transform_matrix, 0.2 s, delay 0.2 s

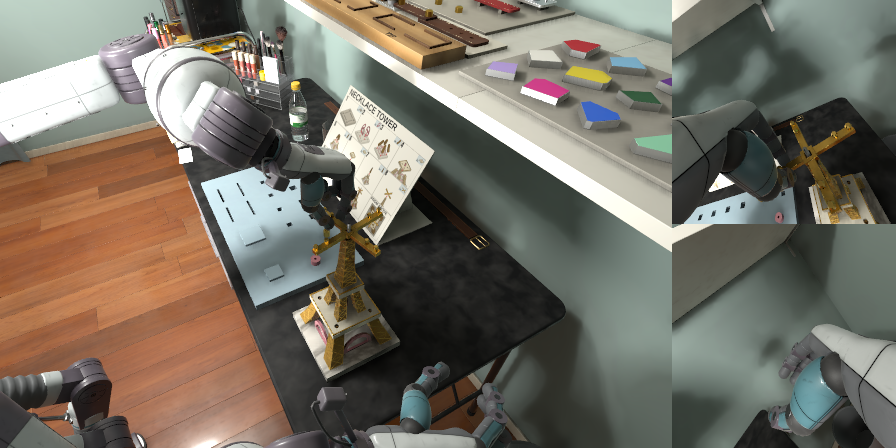R 648 -641 996, 90 31 -30, 32 -95 0, 45, tips 21 26 153, 30 91 154, 6 91 154. L 688 -309 1058, 8 -8 -99, -100 2 -8, 0, tips 24 -44 152, 24 -70 154, 9 -56 78. Base. Camera 372 -719 1540, 44 57 -70, 78 -63 -2
right matrix: 0.288 0.321 0.902 0.648 0.099 -0.947 0.306 -0.641 0.952 0.001 -0.305 0.996; gripper: 0.045; thumb: 0.021 0.026 0.153; index: 0.030 0.091 0.154; middle: 0.006 0.091 0.154
left matrix: -0.031 -0.996 0.082 0.688 -0.997 0.024 -0.080 -0.309 0.077 -0.085 -0.993 1.058; gripper: 0.000; thumb: 0.024 -0.044 0.152; index: 0.024 -0.070 0.154; middle: 0.009 -0.056 0.078
base: 0.000 0.000 0.000

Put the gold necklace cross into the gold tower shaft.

right thumb: 0.022 0.025 0.153
left matrix: -0.031 -0.996 0.083 0.688 -0.997 0.024 -0.080 -0.309 0.078 -0.085 -0.993 1.055; thumb: 0.026 -0.063 0.145; index: 0.028 -0.053 0.146
